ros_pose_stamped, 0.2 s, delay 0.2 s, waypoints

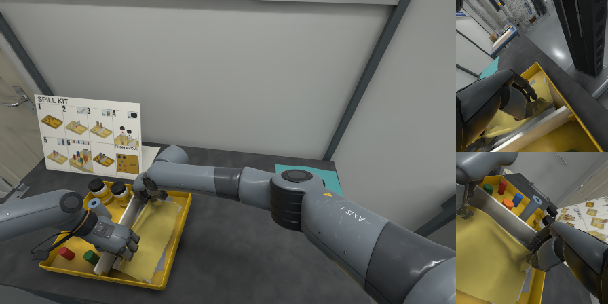R 551 223 61, 1 1 -100, 22 97 1, 4, tips 18 40 122, 25 63 124, 6 58 124, -14 60 121. L 377 272 57, 0 0 -100, 22 98 0, 0, tips 18 -41 121, 25 -61 124, 6 -53 123, -13 -56 121. Base. Head -5 46. Camera 131 -6 704, 69 -6 -72, -8 -100 0
right_pose: {position: {x: 0.5512, y: 0.2229, z: 0.0612}, orientation: {x: 0.113, y: 0.994, z: 0.005, w: 0.003}}
right_gripper: {position: 0.0039}
right_thumb: {thumb_x: 0.0176, thumb_y: 0.0403, thumb_z: 0.1221}
right_index: {index_x: 0.0250, index_y: 0.0631, index_z: 0.1237}
right_middle: {middle_x: 0.0056, middle_y: 0.0584, middle_z: 0.1242}
right_ring: {ring_x: -0.0138, ring_y: 0.0604, ring_z: 0.1213}
left_pose: {position: {x: 0.3769, y: 0.2718, z: 0.0571}, orientation: {x: 0.110, y: 0.994, z: 0.001, w: 0.001}}
left_gripper: {position: 0.0000}
left_thumb: {thumb_x: 0.0181, thumb_y: -0.0410, thumb_z: 0.1210}
left_index: {index_x: 0.0248, index_y: -0.0614, index_z: 0.1235}
left_middle: {middle_x: 0.0056, middle_y: -0.0532, middle_z: 0.1233}
left_ring: {ring_x: -0.0134, ring_y: -0.0558, ring_z: 0.1210}
base: {forward: 0.0000, left: 0.0000, turn_left: 0.000}
head: {pan: -0.081, tilt: 0.800}

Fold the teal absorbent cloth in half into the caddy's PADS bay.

right_pose: {position: {x: 0.5503, y: 0.2204, z: 0.0610}, orientation: {x: 0.113, y: 0.994, z: 0.005, w: 0.003}}
right_gripper: {position: 0.0258}
right_thumb: {thumb_x: 0.0172, thumb_y: 0.0255, thumb_z: 0.1230}
right_index: {index_x: 0.0257, index_y: 0.0672, index_z: 0.1253}
right_middle: {middle_x: 0.0056, middle_y: 0.0681, middle_z: 0.1244}
right_ring: {ring_x: -0.0148, ring_y: 0.0674, ring_z: 0.1213}
left_pose: {position: {x: 0.3764, y: 0.2684, z: 0.0570}, orientation: {x: 0.110, y: 0.994, z: 0.001, w: 0.002}}
left_gripper: {position: 0.0262}
left_thumb: {thumb_x: 0.0166, thumb_y: -0.0250, thumb_z: 0.1231}
left_index: {index_x: 0.0257, index_y: -0.0680, index_z: 0.1244}
left_middle: {middle_x: 0.0056, middle_y: -0.0676, middle_z: 0.1240}
left_ring: {ring_x: -0.0149, ring_y: -0.0683, ring_z: 0.1210}
head: {pan: -0.083, tilt: 0.800}
